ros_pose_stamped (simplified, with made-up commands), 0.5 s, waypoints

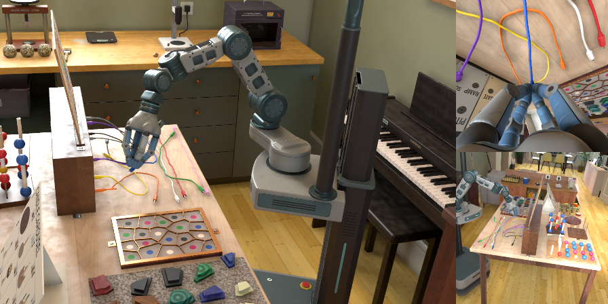R 534 231 104, 14 47 -87, -51 79 34, 0, tips 0 -10 161, 12 0 161, 0 9 160, -9 0 161. Base. Camera 37 1670 925, 12 -88 -45, -98 -17 7
pose: {position: {x: 0.5338, y: 0.2307, z: 0.1043}, orientation: {x: -0.242, y: 0.937, z: 0.216, w: 0.130}}
gripper: {position: 0.0001}
thumb: {thumb_x: 0.0000, thumb_y: -0.0102, thumb_z: 0.1610}
index: {index_x: 0.0117, index_y: 0.0000, index_z: 0.1609}
middle: {middle_x: 0.0000, middle_y: 0.0088, middle_z: 0.1602}
ring: {ring_x: -0.0092, ring_y: 0.0000, ring_z: 0.1607}
base: {forward: 0.0000, left: 0.0000, turn_left: 0.000}

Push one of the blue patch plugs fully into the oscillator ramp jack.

pose: {position: {x: 0.5464, y: 0.2038, z: 0.1435}, orientation: {x: -0.067, y: 0.966, z: 0.187, w: 0.166}}
gripper: {position: 0.0000}
thumb: {thumb_x: 0.0000, thumb_y: 0.0209, thumb_z: 0.1400}
index: {index_x: -0.0294, index_y: 0.0000, index_z: 0.1299}
middle: {middle_x: 0.0000, middle_y: -0.0304, middle_z: 0.1301}
ring: {ring_x: 0.0321, ring_y: 0.0000, ring_z: 0.1296}
